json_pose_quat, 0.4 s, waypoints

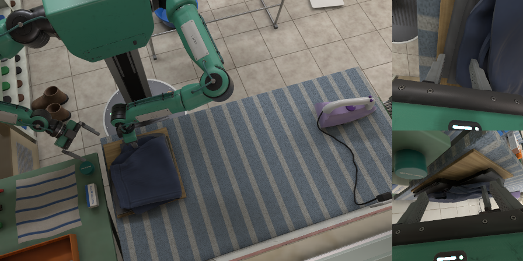R 385 -245 908, 51 57 -65, -74 67 0, 110. L 410 -71 872, 9 -1 -100, 99 -7 9, 44. Base. Camera 915 30 2037, -36 13 -93, 36 93 -1
{"right": {"position": [0.385, -0.245, 0.908], "rotation": [0.383, -0.368, 0.829, 0.172], "gripper": 0.110}, "left": {"position": [0.410, -0.071, 0.872], "rotation": [0.034, 0.729, 0.683, 0.030], "gripper": 0.044}, "base": [0.000, 0.000, 0.000]}

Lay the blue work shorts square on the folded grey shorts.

{"left": {"position": [0.413, -0.071, 0.869], "gripper": 0.040}}
